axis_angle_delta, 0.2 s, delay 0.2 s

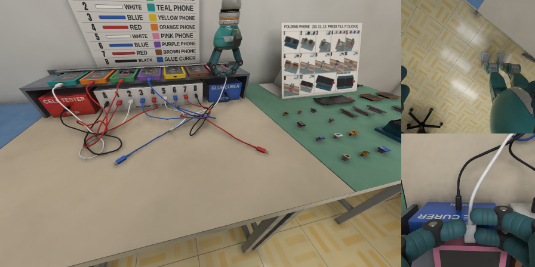R 461 -491 110, -1 -4 -100, 51 86 -4, 5, tips 0 -10 128, 12 10 130, -12 13 131. L 344 332 491, 0 0 -100, 0 -100 0, 126, tips 0 75 145, 12 -74 147, -12 -74 147. Base. Head -46 39. Camera 166 -61 257, 54 -56 -63, -72 -70 0

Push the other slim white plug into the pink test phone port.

right position: -0.1 0.1 0.6; rotation: 0.40 0.89 0.21 0.2; gripper: 1.8; thumb: 0.0 -0.9 0.2; index: 0.0 0.7 0.0; middle: 0.0 0.3 0.0
left position: 0.2 -0.1 0.0; rotation: 0.51 0.86 -0.02 0.1
base: 0.0 0.0 0.0
head: 0.1 0.0
